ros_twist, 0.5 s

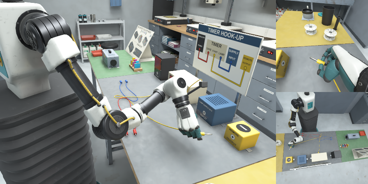R 367 -549 64, 35 -34 -87, -81 -58 -10, 2, tips 19 34 106, 20 57 108, 7 45 62, -11 43 55, -22 42 50. Base. Camera -239 -762 567, 66 59 -46, 67 -74 1

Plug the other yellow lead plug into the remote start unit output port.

twist: {linear: {x: 0.037, y: -0.057, z: -0.016}, angular: {x: 0.27, y: -0.17, z: 0.37}}
gripper: {position: 0.000}
thumb: {thumb_x: 0.002, thumb_y: 0.009, thumb_z: -0.005}
index: {index_x: 0.002, index_y: -0.008, index_z: -0.006}
middle: {middle_x: 0.000, middle_y: 0.000, middle_z: 0.000}
ring: {ring_x: 0.000, ring_y: 0.000, ring_z: 0.000}
little: {little_x: 0.000, little_y: 0.000, little_z: 0.000}
cmd_vel: {linear: {x: 0.000, y: 0.001}, angular: {z: -0.001}}
